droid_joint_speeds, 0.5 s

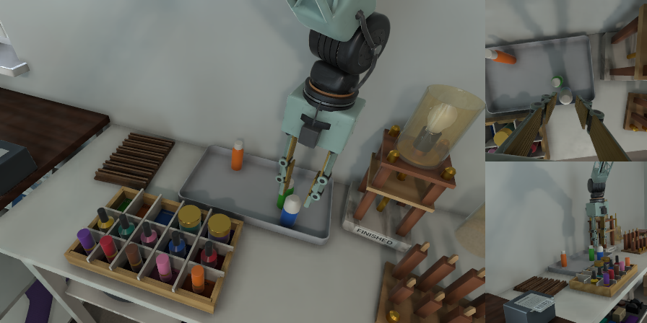R joints 3 52 80 0 48 -24, 950 -52 127, 0 0 -100, 35 -94 0, 51. Torso joints 76. Base. Camera 556 -288 589, 50 55 -67, 79 -61 9

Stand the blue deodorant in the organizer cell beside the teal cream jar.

[0.00, 0.06, 0.01, 0.00, -0.07, 0.00, 0.71, 0.000, 0.000, 0.000, 0.000]
